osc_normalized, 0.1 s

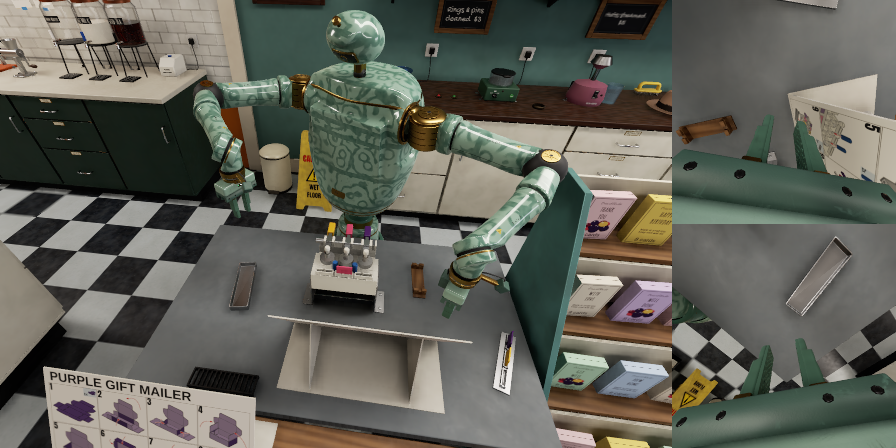R 459 -137 235, -1 0 -100, 100 1 -1, 30. L 332 506 151, 1 -2 -100, 100 7 0, 27. Base. Camera 898 569 858, -60 -46 -66, -62 79 1

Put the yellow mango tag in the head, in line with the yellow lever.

[0.000, 0.000, 0.000, 0.000, 0.000, 0.000, 0.46, -0.027, 0.094, -0.026, 0.012, 0.014, 0.229, 0.51, 0.000, 0.000, 0.000]
